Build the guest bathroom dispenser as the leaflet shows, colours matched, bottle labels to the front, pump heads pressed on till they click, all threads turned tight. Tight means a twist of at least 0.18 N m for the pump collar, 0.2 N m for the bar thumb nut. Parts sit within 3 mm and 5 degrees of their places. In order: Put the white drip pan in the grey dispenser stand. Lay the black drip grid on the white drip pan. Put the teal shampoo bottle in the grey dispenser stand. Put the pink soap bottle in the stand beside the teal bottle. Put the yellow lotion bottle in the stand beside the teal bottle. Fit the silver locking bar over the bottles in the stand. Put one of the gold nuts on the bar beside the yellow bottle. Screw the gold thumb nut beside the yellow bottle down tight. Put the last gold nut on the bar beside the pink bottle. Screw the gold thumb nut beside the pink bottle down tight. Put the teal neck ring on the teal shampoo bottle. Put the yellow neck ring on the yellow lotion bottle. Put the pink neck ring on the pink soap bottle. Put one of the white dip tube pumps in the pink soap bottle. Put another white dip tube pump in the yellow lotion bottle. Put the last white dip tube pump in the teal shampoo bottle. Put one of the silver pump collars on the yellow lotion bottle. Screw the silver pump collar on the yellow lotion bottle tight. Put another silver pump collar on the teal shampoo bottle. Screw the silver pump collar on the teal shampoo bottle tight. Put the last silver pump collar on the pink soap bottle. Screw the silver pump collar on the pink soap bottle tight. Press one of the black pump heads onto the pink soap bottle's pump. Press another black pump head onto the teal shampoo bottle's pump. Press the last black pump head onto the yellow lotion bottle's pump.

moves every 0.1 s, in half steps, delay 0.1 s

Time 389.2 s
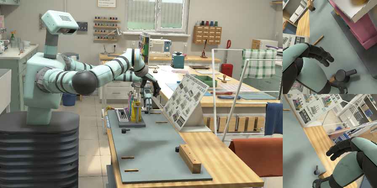C514 R513587612500600501587500549052t513507604i520572605m505572606e449560542 L516642753500600499466501594052t513493605i521429605m505429605e439594768

hold
hold
L498508498t500495500i499505500m500505500
L498522498
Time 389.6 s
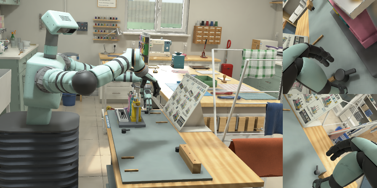C514 R513587612500600501587500549052t513507604i520572605m505572606e449560542 L516643753500600500466500594052t513493605i521429605m505429605e439594768

L498524498i500505500m500505500
L498520498t500496500i500505500m500505500
L496510499t499496500i500505500m500505500
Lt499496500i500505500m500505500
